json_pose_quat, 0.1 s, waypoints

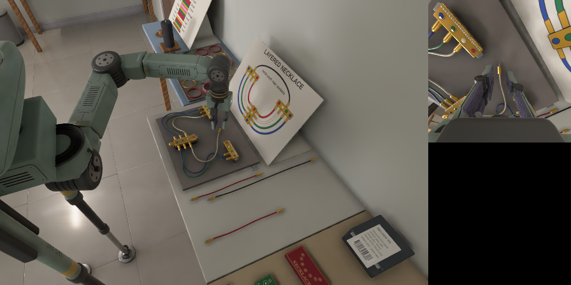R 700 168 860, 0 0 -100, 80 -59 0, 25. Base. Camera 441 -496 1593, 21 61 -77, 94 -35 -2
{"arm": {"position": [0.700, 0.168, 0.860], "rotation": [0.001, -0.893, -0.450, 0.000], "gripper": 0.025}, "base": [0.000, 0.000, 0.000]}

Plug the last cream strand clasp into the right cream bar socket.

{"arm": {"position": [0.693, 0.159, 0.833], "rotation": [0.001, -0.889, -0.458, 0.000]}, "base": [0.000, 0.001, 0.000]}
